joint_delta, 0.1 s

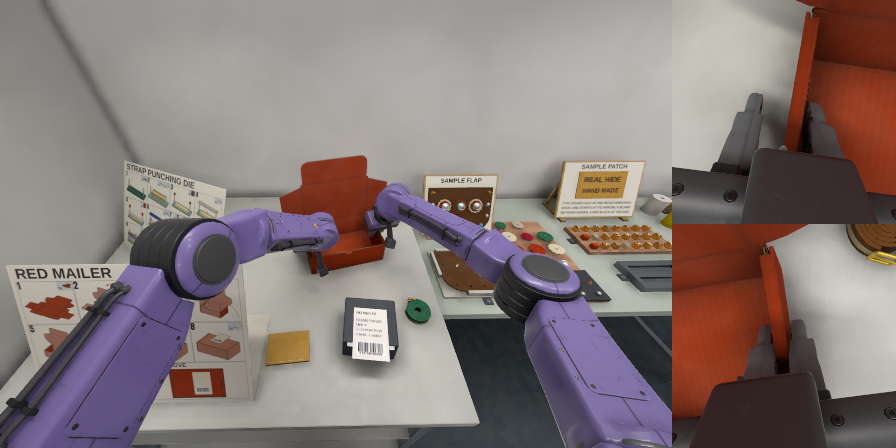R joints 83 20 87 52 -81 -69 40, 729 -147 50, 40 10 -91, 24 -97 0, 13. L joints 110 -14 22 62 -55 -52 92, 678 78 35, 51 28 -81, 23 -95 -19, 36. Torso joints 726. Base. Head -2 42. Camera 130 -2 629, 74 -3 -67, -4 -100 0

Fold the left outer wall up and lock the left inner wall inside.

R496496507477511496470494 L456494493456491486501499 T498
